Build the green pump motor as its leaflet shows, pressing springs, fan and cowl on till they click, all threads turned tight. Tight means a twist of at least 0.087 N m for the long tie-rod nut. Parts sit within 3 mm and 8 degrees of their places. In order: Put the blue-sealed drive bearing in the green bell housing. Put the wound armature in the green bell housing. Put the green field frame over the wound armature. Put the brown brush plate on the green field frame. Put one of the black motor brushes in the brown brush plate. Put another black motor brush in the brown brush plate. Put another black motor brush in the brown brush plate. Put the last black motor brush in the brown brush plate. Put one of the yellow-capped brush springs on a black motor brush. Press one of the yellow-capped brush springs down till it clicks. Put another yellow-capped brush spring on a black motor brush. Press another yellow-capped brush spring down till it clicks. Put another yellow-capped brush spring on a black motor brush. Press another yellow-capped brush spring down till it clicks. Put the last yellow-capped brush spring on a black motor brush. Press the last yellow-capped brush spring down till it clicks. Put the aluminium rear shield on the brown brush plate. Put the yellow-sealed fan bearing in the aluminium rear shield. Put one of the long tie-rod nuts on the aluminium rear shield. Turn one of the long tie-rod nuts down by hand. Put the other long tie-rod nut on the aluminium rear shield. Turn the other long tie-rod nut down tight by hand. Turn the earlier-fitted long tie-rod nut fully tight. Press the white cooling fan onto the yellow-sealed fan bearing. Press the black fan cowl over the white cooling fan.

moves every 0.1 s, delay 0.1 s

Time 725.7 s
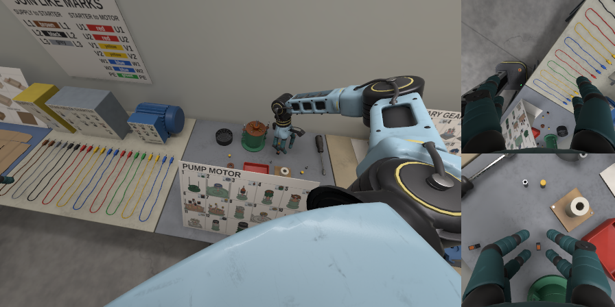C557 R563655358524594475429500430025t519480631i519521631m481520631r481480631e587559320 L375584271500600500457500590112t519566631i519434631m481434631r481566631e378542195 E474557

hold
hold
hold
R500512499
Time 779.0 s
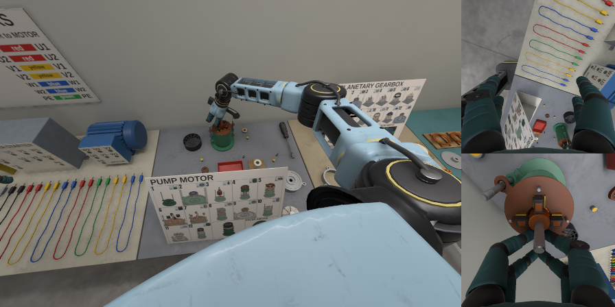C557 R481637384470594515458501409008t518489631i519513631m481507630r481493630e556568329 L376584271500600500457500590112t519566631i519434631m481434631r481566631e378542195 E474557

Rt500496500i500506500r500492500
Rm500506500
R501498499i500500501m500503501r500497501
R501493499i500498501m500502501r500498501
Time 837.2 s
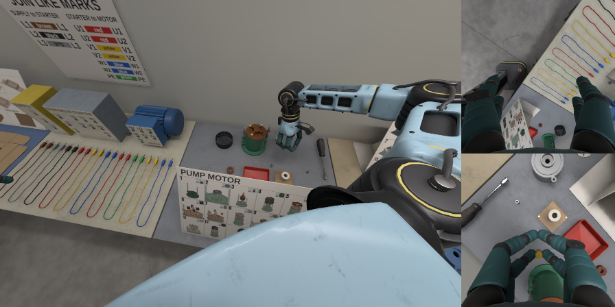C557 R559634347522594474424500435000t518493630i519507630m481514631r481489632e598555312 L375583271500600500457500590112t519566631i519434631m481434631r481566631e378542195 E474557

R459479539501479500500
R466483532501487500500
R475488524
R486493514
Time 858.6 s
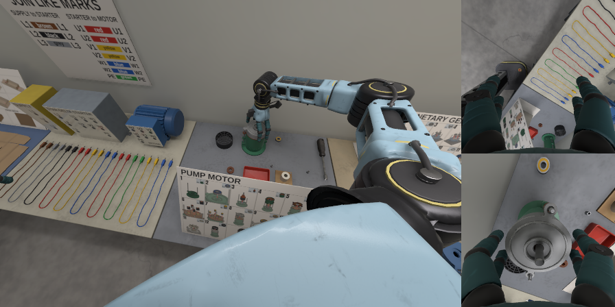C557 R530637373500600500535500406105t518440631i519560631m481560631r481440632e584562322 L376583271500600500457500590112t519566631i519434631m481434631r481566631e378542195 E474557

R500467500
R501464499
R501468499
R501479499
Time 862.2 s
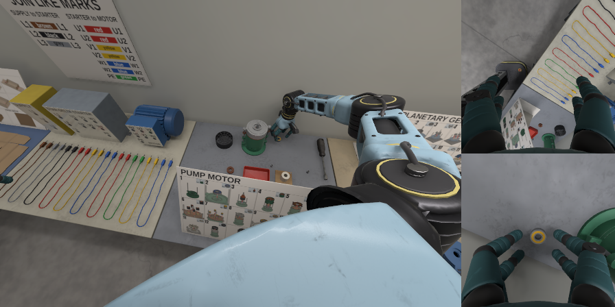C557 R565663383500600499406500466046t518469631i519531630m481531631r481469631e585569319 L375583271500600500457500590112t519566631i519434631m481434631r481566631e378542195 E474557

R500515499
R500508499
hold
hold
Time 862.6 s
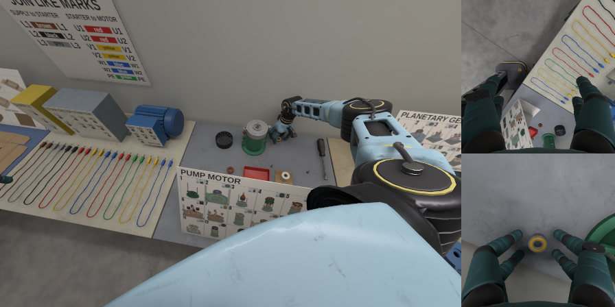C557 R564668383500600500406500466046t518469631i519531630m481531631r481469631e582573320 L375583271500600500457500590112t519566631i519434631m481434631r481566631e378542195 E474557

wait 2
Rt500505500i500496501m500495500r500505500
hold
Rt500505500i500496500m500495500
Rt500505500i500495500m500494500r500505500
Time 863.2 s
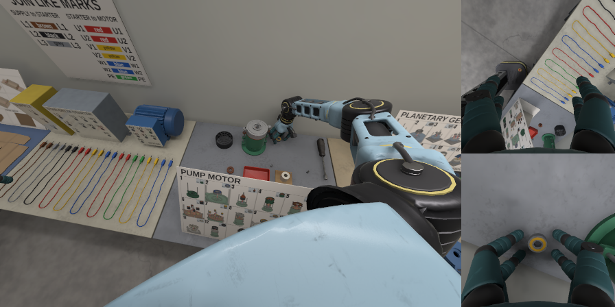C557 R564668383500600500406500466041t518472631i519529631m481529631r481472631e582573320 L375583271500600500457500590112t519566631i519434631m481434631r481566631e378542195 E474557

Rt500505500i500495500m500494500r500505500
Rt500505500i500495500r500505500
Rt500505500i500495500m500494499r500505500
Rt500505500i500495500m500494499r500504500
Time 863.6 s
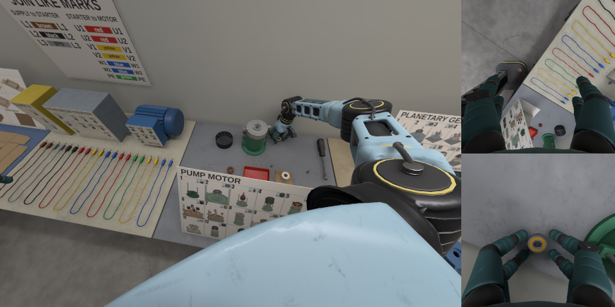C557 R564668383500600500406500466030t518477631i519524631m481525632r481477631e582573320 L375583271500600500457500590112t519566631i519434631m481434631r481566631e378542196 E474557

Rt500505500i500495500m500494500r500504500
Rt500505500i500495500m500495500r500504500
Rt500505500i500495500m500495500r500504500
Rt500506500i500495500m500495500r500504500
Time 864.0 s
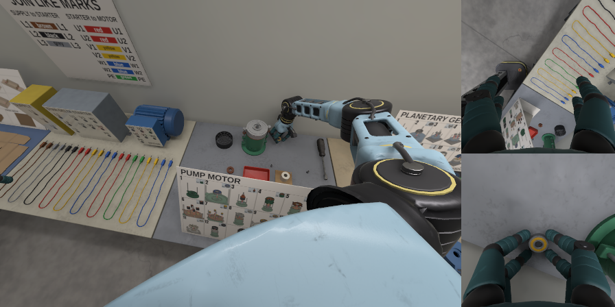C557 R565668383500600500406500466021t518481631i519518631m481518631r481482631e582573320 L375583271500600500457500590112t519566631i519434631m481434631r481566631e378542195 E474557

Rt500506500i500495500m500495500r500504500
Rt500506500i500495500m500495500r500504500
Rt500506499i500495500m500495500r500504500
Rt500503499i500498500m500498500r500501500
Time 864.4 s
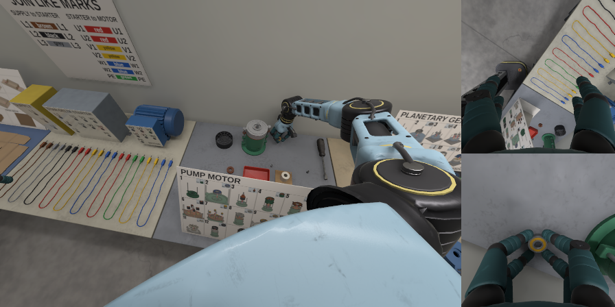C557 R565668383500600500406500466011t518486632i519513631m481513631r481486631e582573320 L375583271500600500457500590112t519566631i519434631m481434631r481566631e378542196 E474557

Rt500505497i500493497m500494497r500506497
Rt500508496i500489495m500489495r500511495
Rt500509496i500487494m500487494r500513494
hold
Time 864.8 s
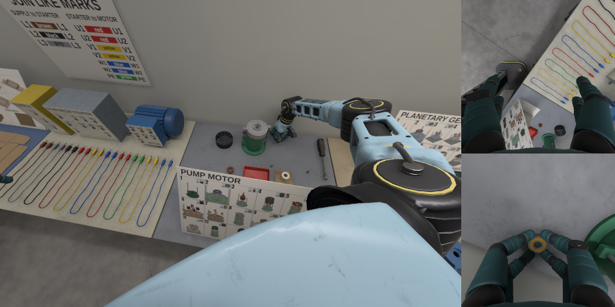C557 R564668383500600500406500466007t519488630i519511631m481511631r481488630e582573320 L375583271500600500457500590112t519566631i519434631m481434631r481566631e378542196 E474557

R501493499r500510496
R502482498m500490496
R503468496t499506498
R505456492
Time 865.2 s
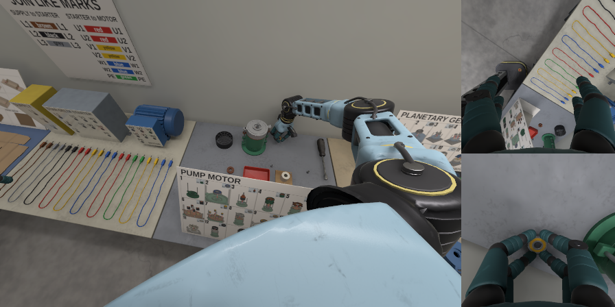C557 R565666382500600500406500466004t519490630i519510630m481509630r481489630e584571319 L375583271500600500457500590112t519566631i519434631m481434631r481566631e378542195 E474557

R506447487500498500500
R506441483500495500500
R501437480499490500500
R494436479499485500500
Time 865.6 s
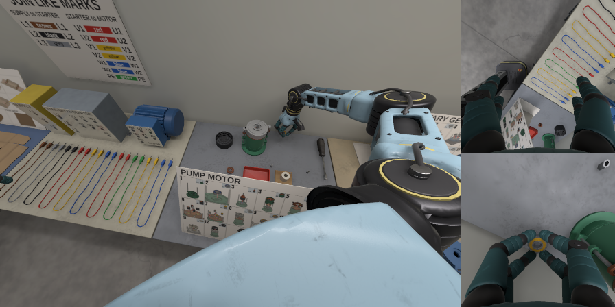C557 R566650379500600501407500464004t519490630i519510630m481509630r481489630e594563314 L375583271500600500457500590112t519566631i519434631m481434631r481566631e378542195 E474557

R482439481499481500500
R470445485499478500500
R457453491499477501500
R447462497499477501500
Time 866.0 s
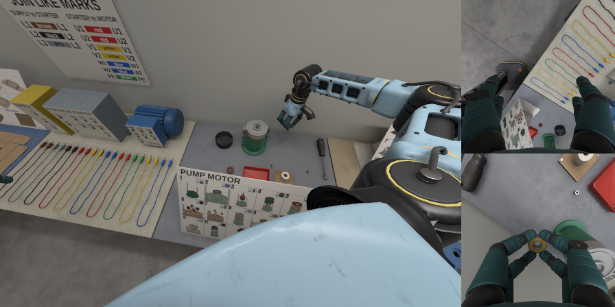C557 R561629373500600501415500447004t519490630i519510630m481509630r481489630e601556309 L375583271500600500457500590112t519566631i519434631m481434631r481566631e377542196 E474557

R441474501499479501500e473499525
R438487504500482500500e466501528
R444498503500487500500e467502525
R456507499
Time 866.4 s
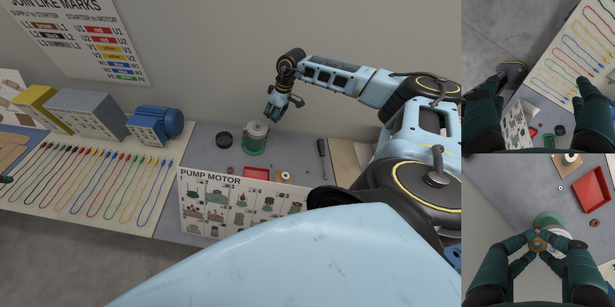C557 R543620373499600500431500427004t519490630i519510630m481509630r481489630e594556316 L375584271500600500457500590112t519566631i519434631m481434631r481566631e378542195 E474557

R473509497
R487506497
hold
hold
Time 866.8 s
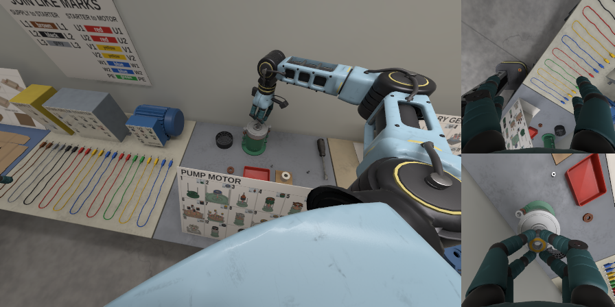C557 R531622373500600500436500423004t519490630i519510630m481509630r481489630e587557321 L376583271500600500457500590112t519566631i519434631m481434631r481566631e378542195 E474557

hold
hold
R500509498502500501500
R500517498504500501500
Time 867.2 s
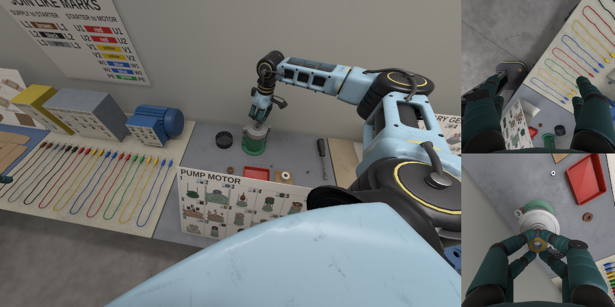C557 R530622373499600500436500423004t519490630i519510630m481509630r481489630e586557321 L375583271500600500457500590112t519566631i519434631m481434631r481566631e378542195 E474557

R501521498
R501519498
R501516499
R500512499
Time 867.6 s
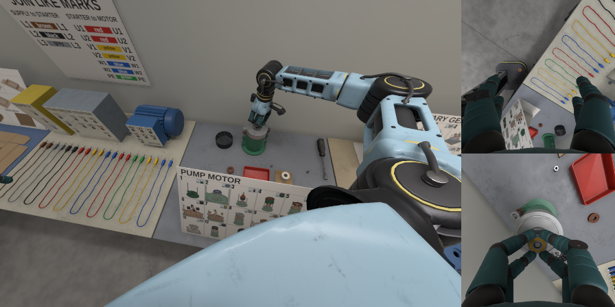C557 R530629373499600503436502423004t519490630i519510630m481509630r481489630e587558321 L375583271500600500457500590112t519566631i519434631m481434631r481566631e378542195 E474557

R500507499
hold
hold
hold
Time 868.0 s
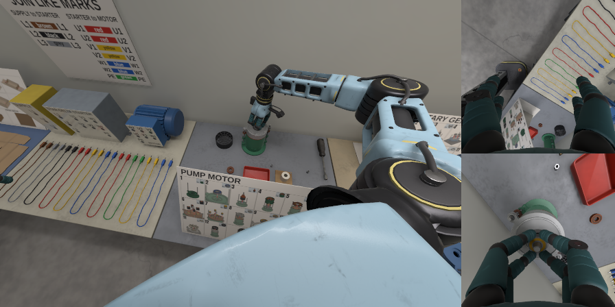C557 R530631373499600503436502423004t519490630i519509630m481509630r481489630e587559321 L375583271500600500457500590112t519566631i519434631m481434631r481566631e378542196 E474557

Ri501490495m501491496r501510496
Ri501490495m501491496r501510496
R501501500i501490496m501491496r501510496
Ri501489496m501491496r501510496
Ri501489496m501491496r501510496
R500501500i501489496m501491496r501510496
Ri501490495m501491496r501510496
Ri501490495m501491496r501510496
R500501499i501490496m501491496r501510496
R500501498i502490495m502491495r502510495
R501501498i502490495m502491495r502510495
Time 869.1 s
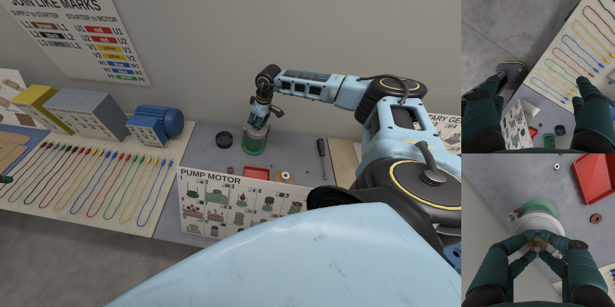C557 R530631373499600503436502423004t519490630i519509630m481509630r481489630e586560321 L375583271500600500457500590112t519566631i519434631m481434631r481566631e378542196 E474557

Ri502490496m502491496r502511496
R502501499i502490496m502491496r502510496
Ri502490496m502491496r502510496
R502501500i502490496m502491496r502510496
R501501501i502489495m502491496r502510495
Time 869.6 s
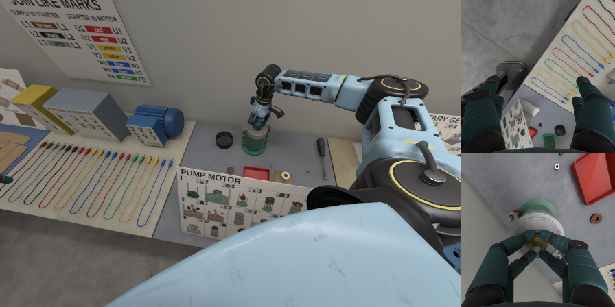C557 R530631373499600503436502423004t519490630i519510630m481509630r481490630e587559321 L376583271500600500457500590112t519566631i519434631m481434631r481566631e378542196 E474557

Ri502489495m502491496r502510495
R501501500t499505498i502489495m502491496r502510495
R501501499i502489496m502491496r502510496
Ri502489496m502491496r502510496
Ri502489496m502491496r502510496
Ri502490495m502491496r502510495
Ri502490495m502491496r502510495
Ri502490495m502491496r502510495
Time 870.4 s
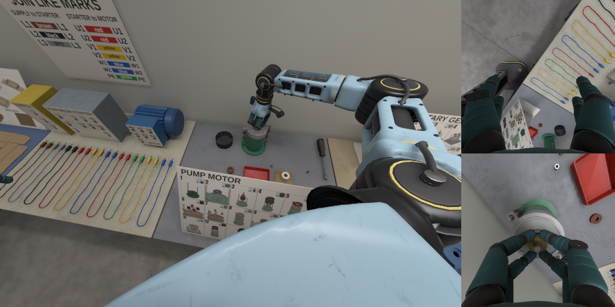C557 R530631373499600503436502423004t519489630i519509630m481509630r481490630e587560321 L375583271500600500457500590112t519566631i519434631m481434631r481566631e378542196 E474557

Rt499504499i502492497m502493497r502508497
Rt500501499i501497499m501498499r501503499
Rt500499500i500501500m500501500r500499500
Rt500497500i500503500m500503500r500497500
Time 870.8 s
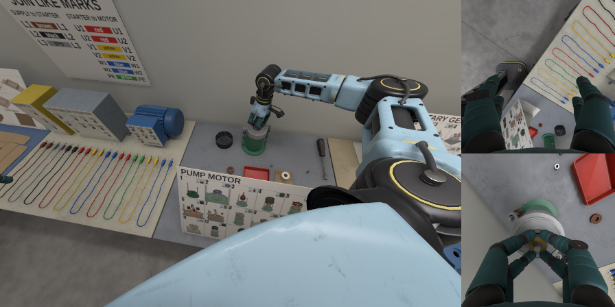C557 R530631373499600503436502423005t519489630i519510630m481510630r481489630e587560321 L375583271500600500457500590112t519566631i519434631m481434631r481566631e378542196 E474557

Rt500496500i500505500m500504500r500496500
Ri500504500
Rt500497501
Rt500497501i500503501
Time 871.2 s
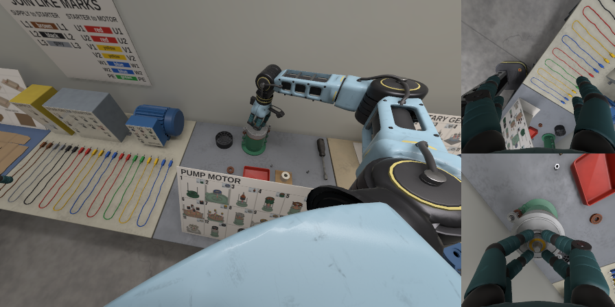C557 R530631373499600503436502423010t519486630i519513629m481513630r481485630e587560321 L375583271500600500457500590112t519566631i519434631m481434631r481566631e378542196 E474557

R501500500r500501500
R501494500t500497501
R501487500
R501478499i500501500m500502500
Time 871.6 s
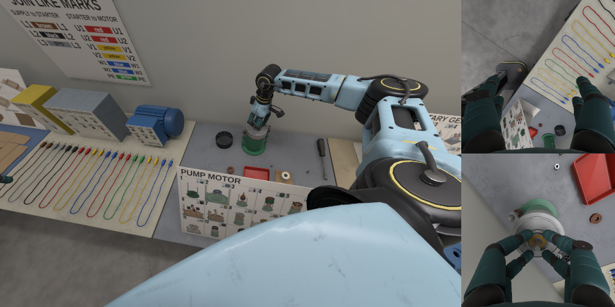C557 R530630373499600503436502423015t519484631i519515630m481514630r481485630e587559321 L375583271500600500457500590112t519566631i519434631m481434631r481566631e378542195 E474557

R501474498t499499500i500502501m500503501r500498501
R500479498m500503501
Ri500502501r500497501
hold
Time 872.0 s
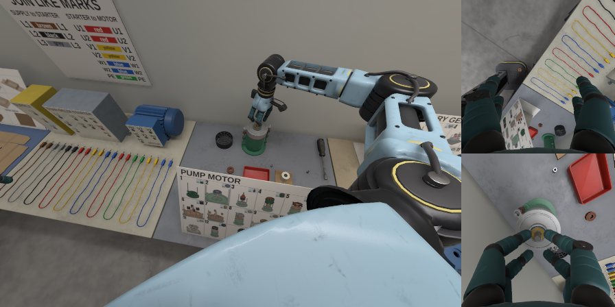C557 R530623373498600504436502423018t519483631i519517631m481516630r481484631e588557320 L376583271500600500457500590112t519566631i519434631m481434631r481566631e378542195 E474557

Rm500502500
Ri500501500
Rt500499500
R506495495501499500500t500497500i500503500m500502500r500497500
